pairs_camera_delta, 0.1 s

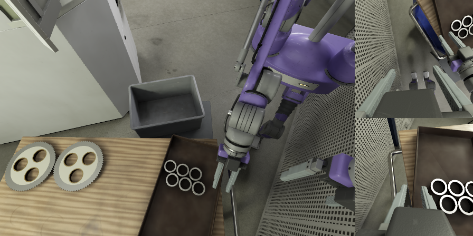R 139 212 523, -14 89 43, -95 -24 18, 30. L 273 147 349, 5 46 89, -85 -45 28, 80. Camera 1402, -5 -46 -89

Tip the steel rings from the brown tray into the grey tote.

R: position x=-4 y=+27 z=+13 | L: position x=+0 y=+0 z=+0
